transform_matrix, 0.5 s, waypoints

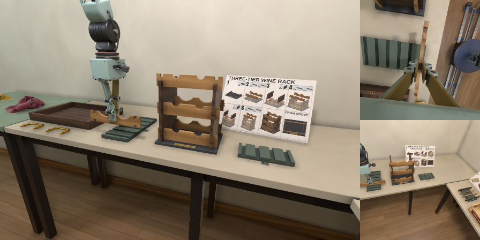R 734 13 113, 1 0 -100, -100 -1 -1, 11. Base. Camera 80 -531 377, 89 32 -33, 34 -94 1
matrix: 0.013 -1.000 0.009 0.734 -1.000 -0.013 0.001 0.013 0.000 -0.009 -1.000 0.113; gripper: 0.011
base: 0.000 0.000 0.000

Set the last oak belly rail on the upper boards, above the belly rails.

matrix: 0.013 -1.000 0.001 0.751 -1.000 -0.013 0.001 -0.015 -0.001 -0.001 -1.000 0.309; gripper: 0.000
